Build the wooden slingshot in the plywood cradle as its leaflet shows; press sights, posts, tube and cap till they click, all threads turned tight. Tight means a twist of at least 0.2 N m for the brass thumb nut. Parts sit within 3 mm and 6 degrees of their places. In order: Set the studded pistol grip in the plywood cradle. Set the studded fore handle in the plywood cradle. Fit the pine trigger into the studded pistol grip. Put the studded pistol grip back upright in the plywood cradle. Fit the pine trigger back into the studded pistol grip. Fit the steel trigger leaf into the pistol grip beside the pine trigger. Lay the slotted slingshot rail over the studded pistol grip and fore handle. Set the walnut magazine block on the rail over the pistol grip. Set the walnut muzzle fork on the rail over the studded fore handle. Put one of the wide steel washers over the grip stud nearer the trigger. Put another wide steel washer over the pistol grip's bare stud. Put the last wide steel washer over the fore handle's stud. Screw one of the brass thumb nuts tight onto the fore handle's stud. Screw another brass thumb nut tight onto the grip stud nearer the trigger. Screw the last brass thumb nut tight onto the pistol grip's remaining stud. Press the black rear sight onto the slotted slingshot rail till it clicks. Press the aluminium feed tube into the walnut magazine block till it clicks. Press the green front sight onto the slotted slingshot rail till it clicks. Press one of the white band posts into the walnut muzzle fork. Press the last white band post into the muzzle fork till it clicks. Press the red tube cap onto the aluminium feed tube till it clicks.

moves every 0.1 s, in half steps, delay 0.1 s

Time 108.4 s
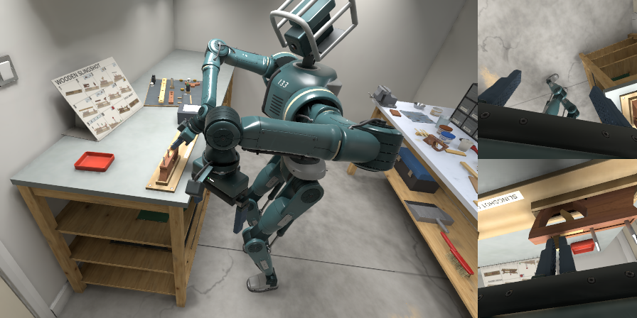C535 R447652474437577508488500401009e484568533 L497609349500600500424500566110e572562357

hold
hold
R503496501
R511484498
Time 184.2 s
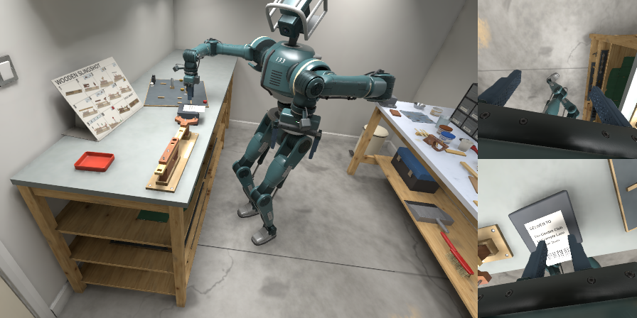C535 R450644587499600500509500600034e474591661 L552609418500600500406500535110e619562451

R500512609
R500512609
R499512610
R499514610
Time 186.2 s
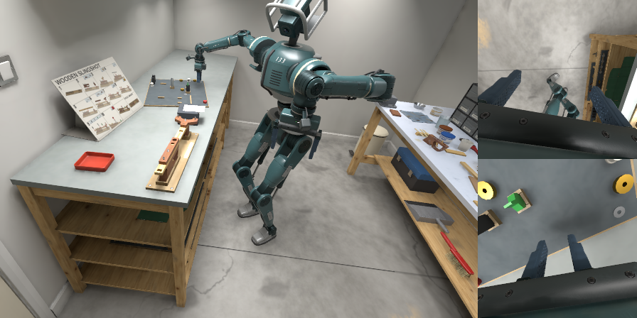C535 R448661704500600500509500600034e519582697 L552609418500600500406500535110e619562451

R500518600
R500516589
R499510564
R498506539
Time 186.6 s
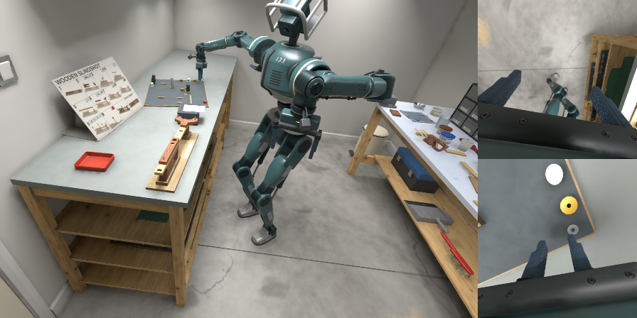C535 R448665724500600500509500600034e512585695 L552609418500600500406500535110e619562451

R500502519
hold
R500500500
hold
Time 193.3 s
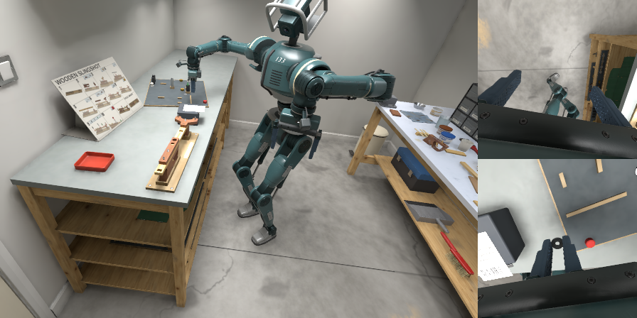C535 R448647611500600501496499600017e483592675 L552609418500600500406500535110e619562451

R498486392498496501500e441508421
R503490391500496500500e444506415
R500492391500496500500
R499490389
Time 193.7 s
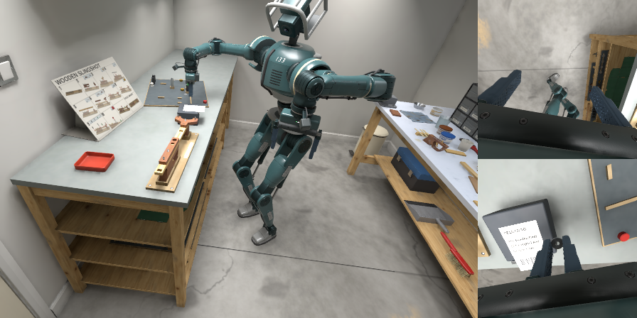C535 R448644588500600500493500600017e472593657 L552609418500600500406500535110e619562451

R498490392500496500500
R500490391
R501492392498496501500
R499492398498496501500
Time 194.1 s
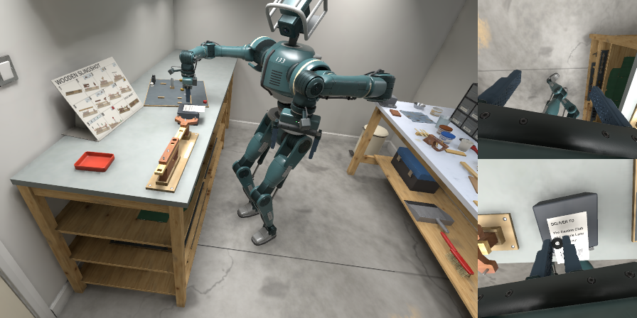C535 R448643565500600501491500600017e465593635 L552609418500600500406500535110e619562451

R498492408
R499494428500498500500
R500498453
R499498479
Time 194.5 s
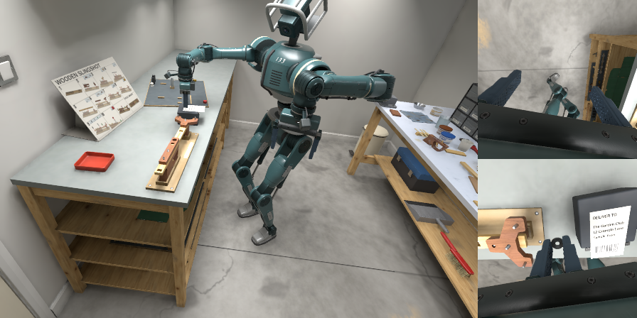C535 R448641547500600501489499599017e464593619 L552609418500600500406500535110e619562451

R499498494498500501500
hold
R500500500
hold
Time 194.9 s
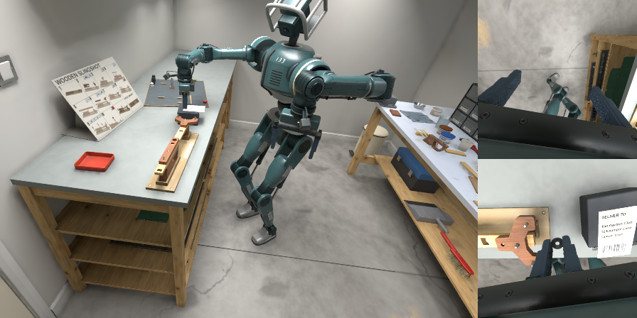C535 R448641545500600500489500599017e464593619 L552609418500600500406500535110e619562451

B505504506
B515511516
B525519528
B534526538
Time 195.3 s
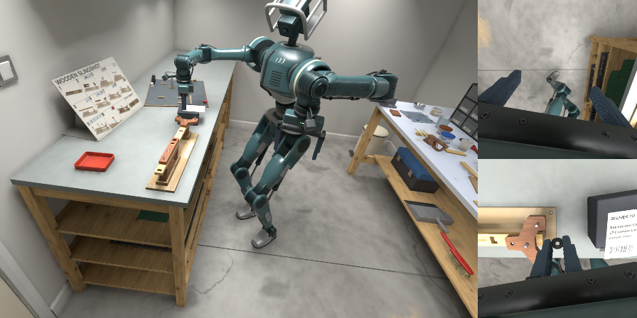C535 R446641534500600499485501599017e459593608 L555609412500600499405500531110e621562447

B540531546
B543534550
B544535551
B543535550
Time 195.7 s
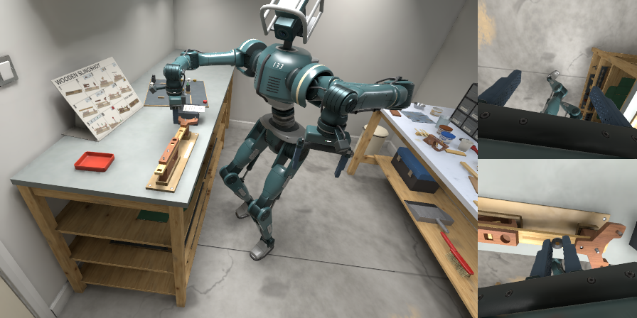C535 R444641496500600500471500596017e446593571 L569609390500600500402500518110e629562435

B540531546
B533526538
B525519528
B515512517
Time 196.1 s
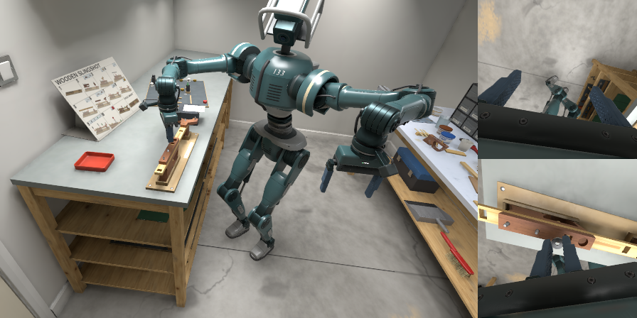C535 R446641464500600500460500592017e440593539 L583610373500600500400500506110e637562425

hold
hold
hold
hold
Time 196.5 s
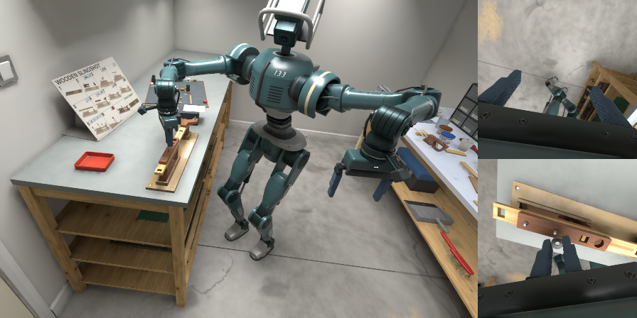C535 R446641462500600500459500591017e439593536 L584609372500600500400500505110e638562424

hold
hold
hold
hold
hold
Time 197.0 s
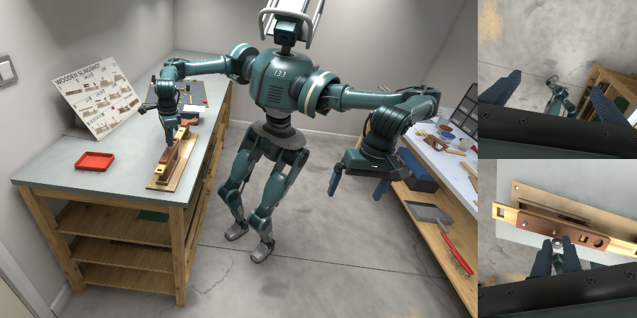C535 R446641461500600500459500591017e439593536 L584609372500600500400500505110e638562424

R501502495
R502506492
R501512495500498500500
R501516497
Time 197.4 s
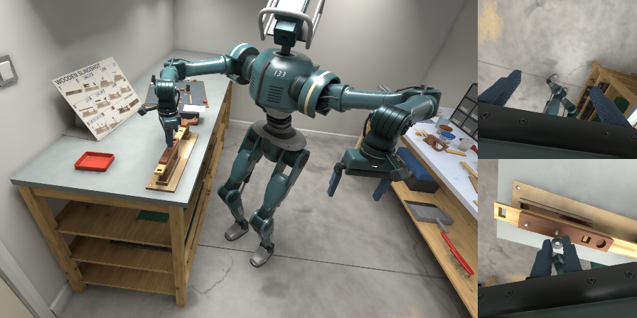C535 R447642460500600500458500591017e440593535 L584609372500600500400500505110e638562424

R500512500
R500506500
hold
hold
hold
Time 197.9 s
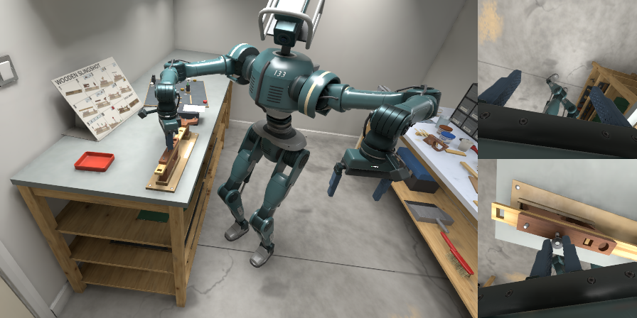C535 R447644460500600500458500591017e440594535 L584609372500600500400500505110e638562424

R497502499
R492506498
R492508498
R492506498
R495508499501500502500
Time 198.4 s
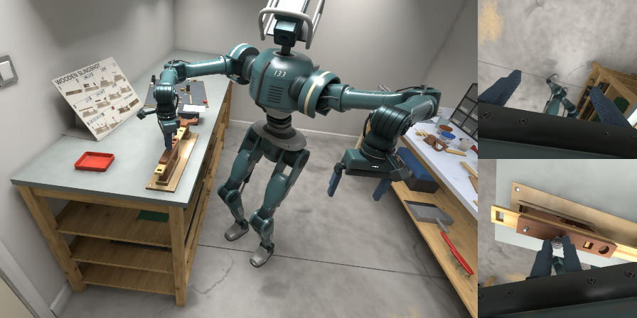C535 R445645460500600500458500591017e440594535 L584609372500600500400500505110e638562424

R497508499
R500510500
R500510500
R500510500
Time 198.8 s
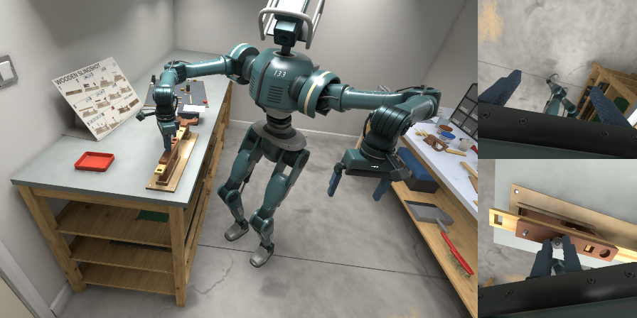C535 R445647460499600500458499591017e440595534 L584609372500600500400500505110e638562424

R500508500
R500508500
R500510500
hold
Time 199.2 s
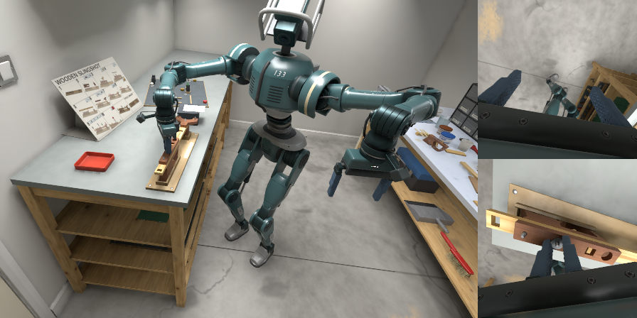C535 R445649460499600500458499591017e440596534 L584609372500600500400500505110e638562424

R500500500
hold
hold
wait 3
R500500500500500500513
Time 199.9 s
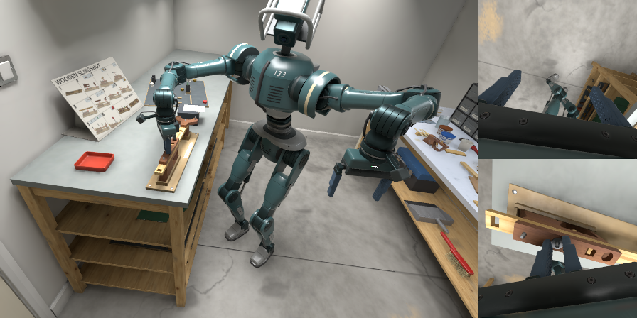C535 R445649460499600500458499591017e440596534 L584609372500600500400500505110e638562424

hold
hold
hold
R500498500
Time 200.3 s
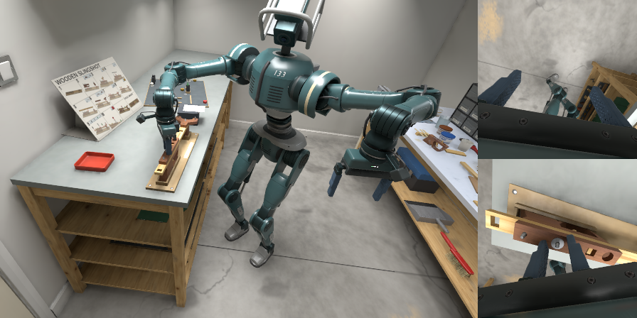C535 R445649460499600500458499591030e440596534 L584609372500600500400500505110e638562424

R501486502
R502470503500500500504
R500458519
R498454539500498500500
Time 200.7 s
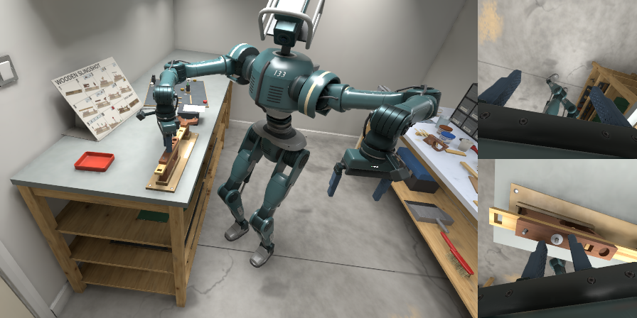C535 R445643461499600500458499591034e439593536 L584609372500600500400500505110e638562424

R494468571500494500500
R492486600500492500500
R490500623502492499500
R490502632502490499500
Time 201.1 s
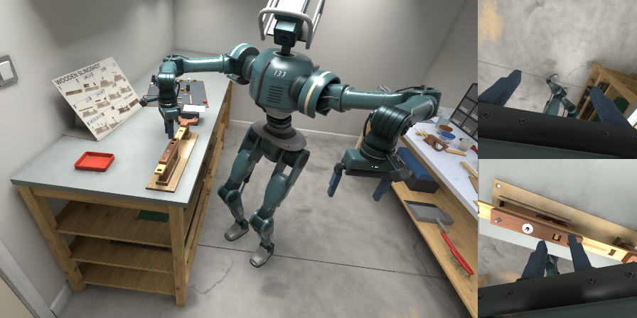C535 R443639480499600500453500589034e435592555 L584609372500600500400500505110e638562424

R492504635502490499500
R492502635500490500500
R491502636502490499500
R491502636502490499500
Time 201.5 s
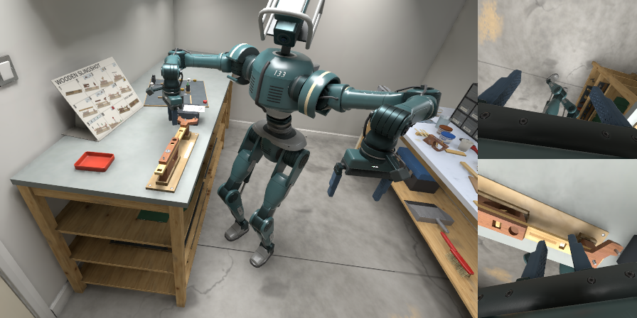C535 R441639509499600500447500585034e436592584 L584609372500600500400500505110e638562424

R490504634502490499500
R490504634502490499500
R491504633500490500500
R492504635500490500500
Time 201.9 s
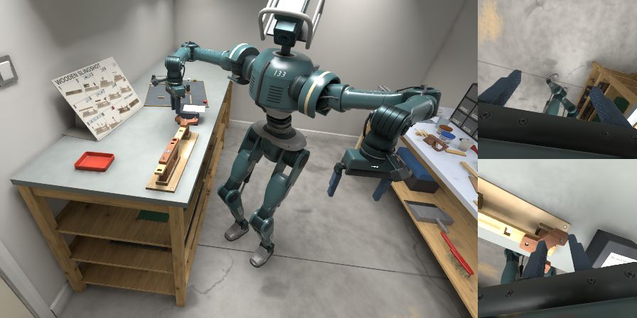C535 R439640537500600500441500581034e450587612 L584609372500600500400500505110e638562424

R491506633500490500500
R490508634502490499500e609470589
R490510634502490499500e614472574
R489512633500490500500e612474559
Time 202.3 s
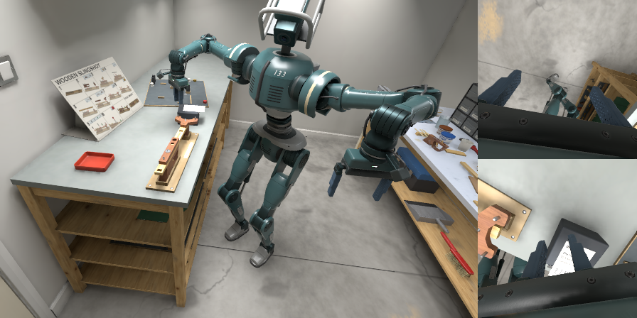C535 R437641566500600500435500576034e474580631 L584609372500600500400500505110e638562424

R491512633501490502500e605478542
R490514632501490502500
R490518634500490500500
R490518634500490500500
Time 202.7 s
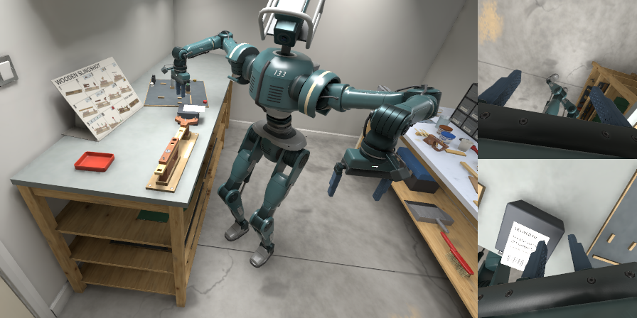C535 R435645594500600499430500571034e494576639 L584609372500600500400500505110e638562424

R490518632501490502500e553498508
R490520632503488501500e541504506
R490520632502488499500e528508504
R490520632500490500500e515508502
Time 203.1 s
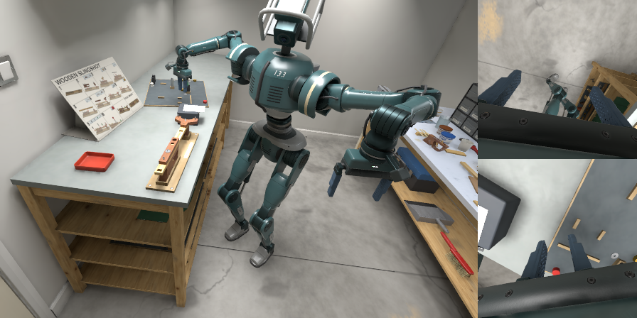C535 R433649623500600500425500566034e504576640 L584609372500600500400500505110e638562424

R489520633501490502500e508512502
R489520630501490502500e494516501
R490518620501490502500e484516500
R491516606501492502500e477518500
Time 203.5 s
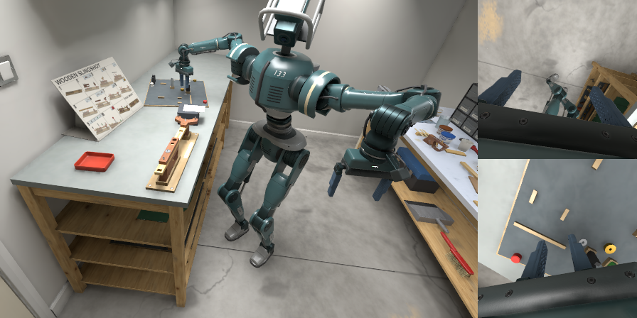C535 R431653650500600499421500561034e503579641 L584609372500600500400500505110e638562424

R492512577503494501500e477520500
R495508550502494499500e485512498
R496504524
hold
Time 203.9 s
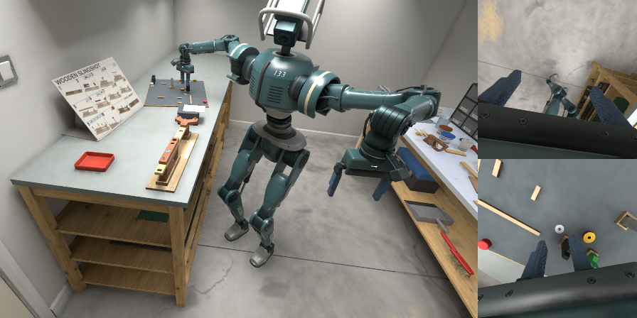C535 R430655662500600500418500558034e500582640 L584609372500600500400500505110e638563424

hold
hold
hold
R501512502
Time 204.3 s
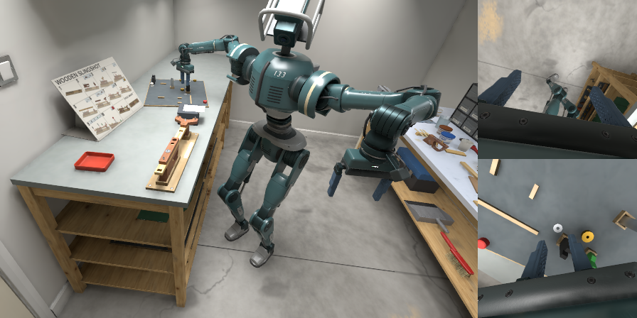C535 R430655662500600500418500558034e500582640 L584609372500600500400500505110e638562424

R501526502
R498538501
R498542501
R500544500
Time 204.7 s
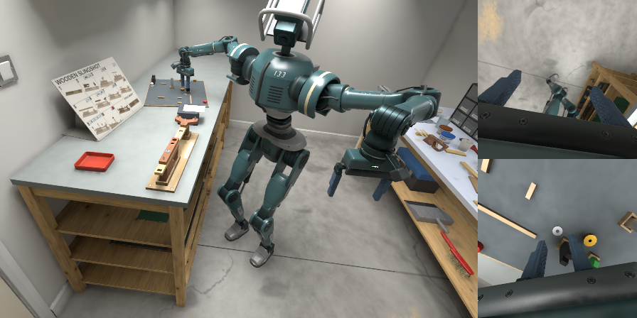C535 R430662663500600500418500558034e498584640 L584609372500600500400500505110e638562424

R500544500
R500540500
R500532500
R500518500
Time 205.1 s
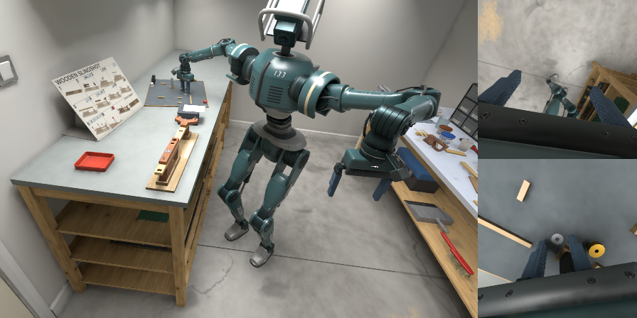C535 R430670663500600500418500557034e496587640 L584609372500600500400500505110e638562424

hold
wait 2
R500500500
R500502500
R500504500
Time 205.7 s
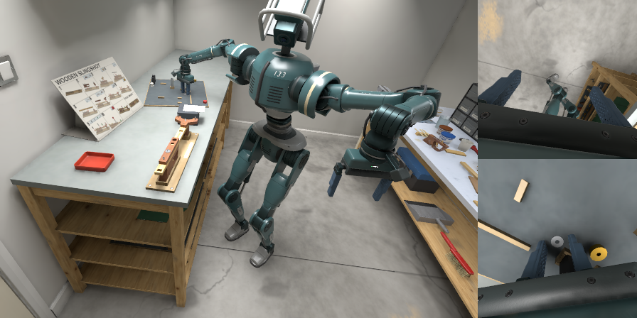C535 R430671663500600500418500557034e495587640 L584609372500600500400500505110e638562424

R499504498
R500504500
R500504500
hold
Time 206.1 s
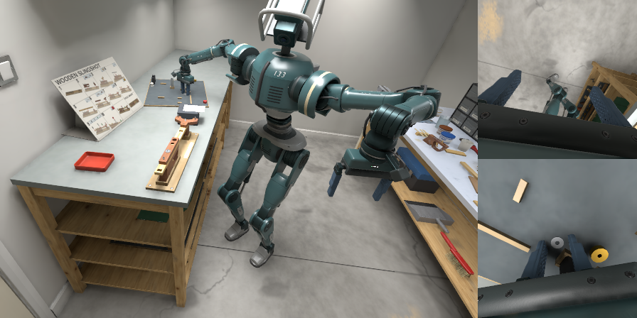C535 R430672663500600500418500557034e495587640 L584609372500600500400500505110e638562424

R500504500
hold
R500500500
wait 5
R500500500500500500466
hold
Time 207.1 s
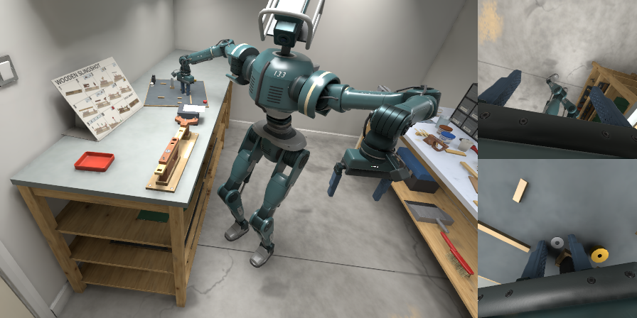C535 R430672663500600500418500557034e495587640 L584609372500600500400500505110e638562424

hold
hold
hold
hold
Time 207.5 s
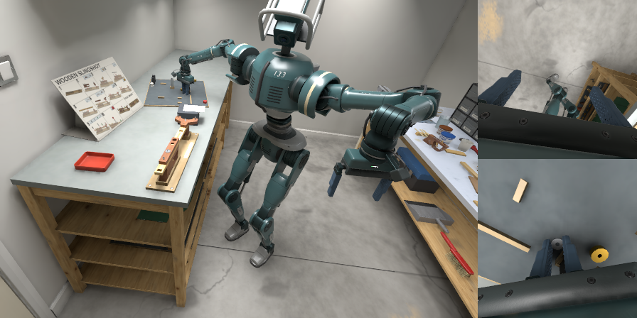C535 R430672663500600500418500557017e495587640 L584609372500600500400500505110e638562424

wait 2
R500484500
R500464500
R500436500
R501418497
